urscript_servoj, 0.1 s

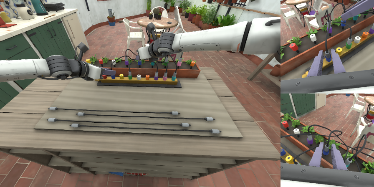R joints 108 15 -120 74 -113 27 58, 731 -2 138, 74 37 -57, 45 -89 0, 26. L joints 103 51 -116 102 -125 24 49, 645 162 96, 72 -41 -56, -50 -87 0, 26. Torso joints 323. Base. Head 0 46. Camera 151 0 433, 70 0 -72, 0 -100 0
servoj([1.8817, 0.2670, -2.0968, 1.2929, -1.9679, 0.4635, 1.0161]) # right
rq_move(203) # right
servoj([1.8032, 0.8930, -2.0223, 1.7882, -2.1894, 0.4233, 0.8506]) # left
rq_move(203) # left
set_torso([0.323])
set_base([0.000, 0.000, 0.0000])
set_head([-0.0006, 0.8002])

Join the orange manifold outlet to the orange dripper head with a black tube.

servoj([1.9069, 0.3044, -2.0899, 1.3605, -1.9984, 0.4863, 1.0490]) # right
servoj([1.8284, 0.9302, -2.0253, 1.8339, -2.1758, 0.4433, 0.8349]) # left
set_head([0.0016, 0.7997])
